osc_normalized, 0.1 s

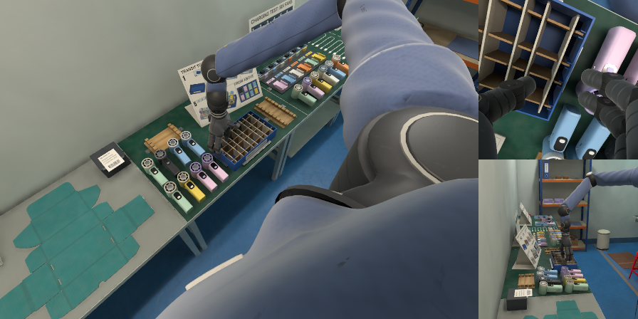R 634 -394 916, -2 1 -100, -40 91 2, 54, tips 0 -39 177, 15 37 178, -15 37 178. Base. Camera 110 -55 1719, 43 -35 -83, -64 -77 0

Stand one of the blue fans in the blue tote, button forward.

[0.088, 0.046, 0.019, 0.013, 0.023, 0.163, 0.27, 0.000, 0.000, 0.000, 0.000, 0.000, 0.000, 0.000, 0.000, 0.000, 0.000, 0.000, 0.000]
